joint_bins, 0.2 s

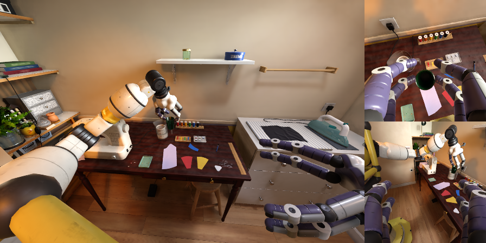R joints 33 34 -6 136 -77 80 -107, 462 -114 1126, 5 95 -32, 100 -4 4, 202, tips 29 -117 235, 29 116 235, -29 116 235, -29 -116 235. L joints 69 43 -44 99 -126 101 -47, 867 434 1009, 50 4 -87, 10 -99 1, 51, tips 29 38 234, 29 -38 235, -29 -41 235, -29 41 235. Torso joints 559. Camera 153 36 1447, 79 34 -52, 39 -92 0

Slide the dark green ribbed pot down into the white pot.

129 128 128 128 128 128 128 255 128 128 128 128 128 128 128 128 128 128 128 128 125 137 133 125 128 126 124 65 128 128 128 128 128 128 128 129 128 128 127 128 127
